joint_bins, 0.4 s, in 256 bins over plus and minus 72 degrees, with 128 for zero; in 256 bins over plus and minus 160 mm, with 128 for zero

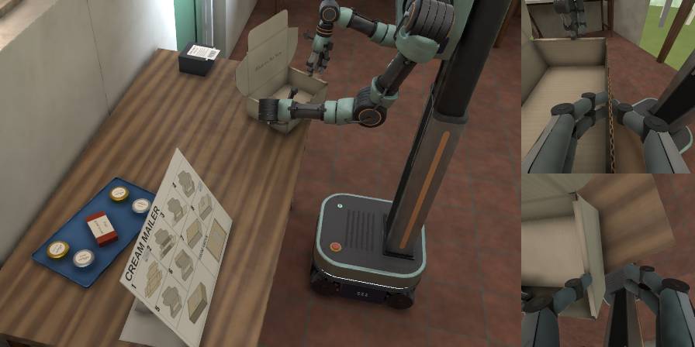R joints -14 4 122 12 -103 122, 347 -216 868, 8 14 -99, -45 -88 -16, 43, tips 0 -30 144, 12 30 146, -12 30 146. L joints 10 -7 71 48 -106 -25, 368 6 841, -39 -77 -50, -88 48 -5, 0, tips 0 8 145, 12 -6 146, -12 -6 146. Torso joints 797. Base. Camera 291 1480 1944, 10 -71 -70, -98 -19 5

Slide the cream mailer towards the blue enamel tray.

130 128 136 129 118 130 90 128 127 130 128 128 128 128 128 128 128 128 129 128 128 128 0 128 128 128 128 129 127 128 128 128 128 128 128 128
